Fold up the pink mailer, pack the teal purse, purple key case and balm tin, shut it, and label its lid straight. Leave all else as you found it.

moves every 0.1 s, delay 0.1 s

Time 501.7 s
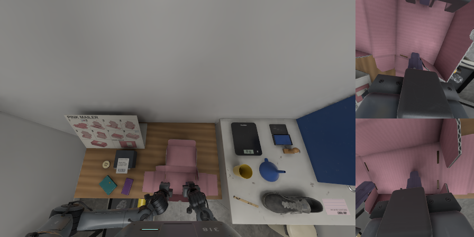C569 R516736224485596523599516499000e579637159 L483727229512595528495528404000e396640206 E500569

L474476533498500500500
L479483538496499500500
L484491538496500500500
L488497536495501500500
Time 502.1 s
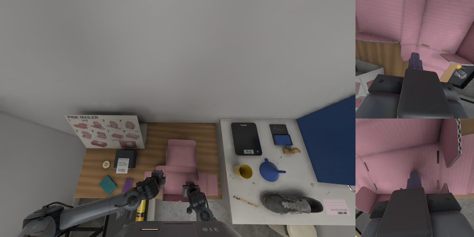C569 R516736224485596523599516499000e579637159 L474719245511596524496524403000e388634203 E500569

L490503535494500500500
L490513533494500500500
L492524526495500501500
L496538515
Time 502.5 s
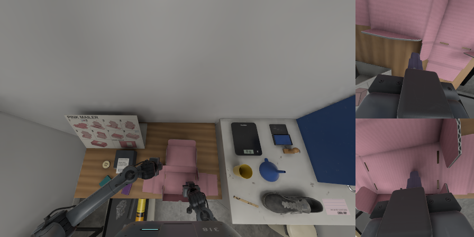C569 R516736224485596523599516499000e579637159 L470724259511598515496516401000e398641200 E500569

L498541500
L497523480501501500500
L496505465503501500500
L497498458505500500500
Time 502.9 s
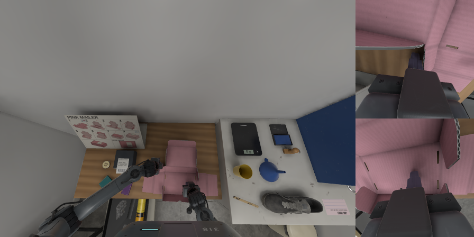C569 R516736224485596523599516499000e579637159 L470735253511598517495517402000e396640201 E500569

L501495458507500499500
L508493462508500499500
L514492466507500500500
L523490474505500500500
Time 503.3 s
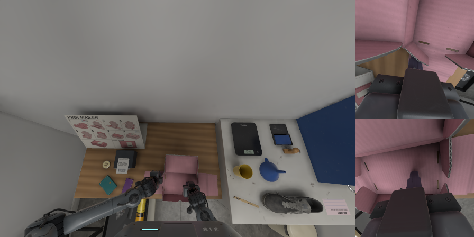C569 R516736224485596523599516499000e579637159 L473732236512596527496527404000e391636198 E500569

L528491484
L530495496
L528501507499501500500
L522508515497501500500
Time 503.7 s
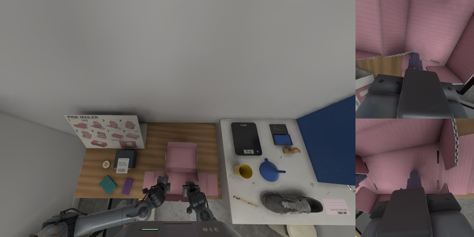C569 R516736225485596523599516499000e579637159 L485731234512595528496528404000e400642199 E500569

L515511518496500500500
L507508510
hold
hold
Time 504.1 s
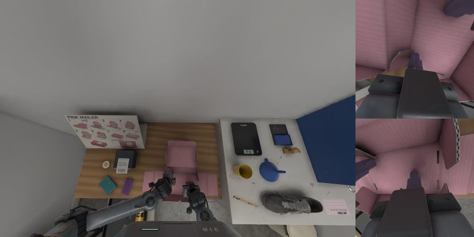C569 R516736225485596523599516499000e579637159 L490734238512596524496525403000e405645199 E500569

hold
hold
L499500495
L499500487499500499500
